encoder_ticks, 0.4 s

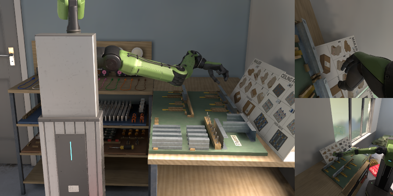R joints 19 70 72 -92 38, 339 -776 158, -49 -43 -76, 30 -90 32, 33, tips 15 23 124, 24 71 125, 6 71 125, -10 40 66. Torso joints 637. Base. Camera -1473 -299 579, 96 -3 -28, -3 -100 0
2268,2847,2865,1005,2484,33,15,23,124,24,71,125,6,71,125,-10,40,66,637,0,0,2048

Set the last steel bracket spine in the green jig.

2268,2847,2864,1006,2484,32,15,23,124,24,71,125,5,70,125,-10,40,66,637,-19,0,2048
